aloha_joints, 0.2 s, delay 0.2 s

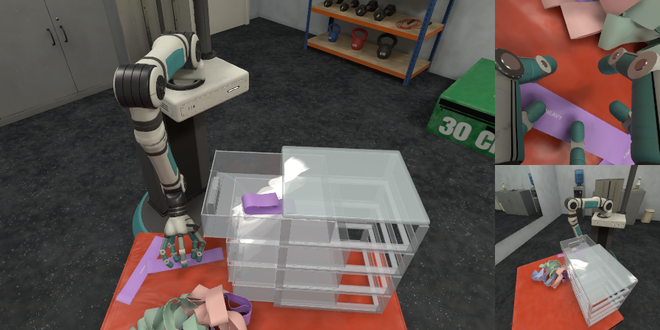R joints 49 75 122 -14 -56 102, 376 -286 497, 55 -33 -77, -69 -70 -20, 78, tips 0 -47 146, 45 -14 147, 28 38 146, -27 38 146, -45 -15 146. Torso joints 567. Camera 989 -579 1464, -55 52 -65, 69 73 0
[0.856, 1.308, 2.131, -0.244, -0.984, 1.774, 0.49, 0.000, -0.047, 0.146, 0.045, -0.014, 0.147, 0.028, 0.038, 0.146, -0.027, 0.038, 0.146, -0.045, -0.015, 0.146, 0.567]

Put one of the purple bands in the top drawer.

[0.853, 1.334, 2.110, -0.242, -0.988, 1.773, 0.49, 0.000, -0.047, 0.146, 0.045, -0.015, 0.147, 0.028, 0.038, 0.147, -0.028, 0.039, 0.146, -0.045, -0.015, 0.146, 0.567]
